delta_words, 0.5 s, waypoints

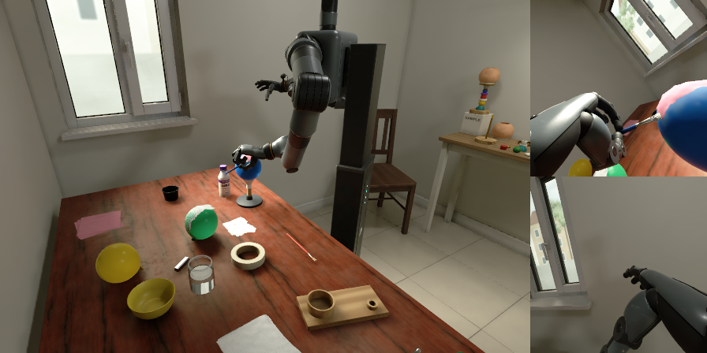R -30 246 1771, -82 56 -9, -33 -34 88, 96, tips 17 -36 107, 32 130 106, 6 131 107, -20 131 104. L -112 430 1091, -58 81 9, 80 59 -10, 0, tips 17 -37 107, 24 -52 109, 6 -45 63, -14 -43 56. Base. Camera 648, 0 40 92, 100 1 0

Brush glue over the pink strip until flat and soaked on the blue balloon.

R right 0t500499498i500500500m500500500r500501500 L right 2 up 15 near 8 tipaway 0 open 1t501497499i500504497m500500500r500500500 B500500500
